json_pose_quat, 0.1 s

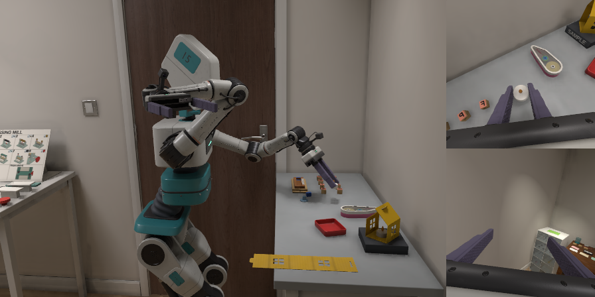R 178 -554 1295, 64 -77 -7, -77 -64 0, 128. L 668 -21 904, 58 -29 -76, -44 -90 0, 34. Base. Camera 354 -1542 1416, -9 97 -23, 100 9 -4
{"right": {"position": [0.178, -0.554, 1.295], "rotation": [0.292, 0.662, -0.310, 0.616], "gripper": 0.128}, "left": {"position": [0.668, -0.021, 0.904], "rotation": [0.079, 0.915, -0.210, 0.335], "gripper": 0.034}, "base": [0.000, 0.000, 0.000]}

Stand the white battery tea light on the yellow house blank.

{"left": {"position": [0.667, -0.020, 0.928], "rotation": [0.079, 0.915, -0.210, 0.334], "gripper": 0.025}}
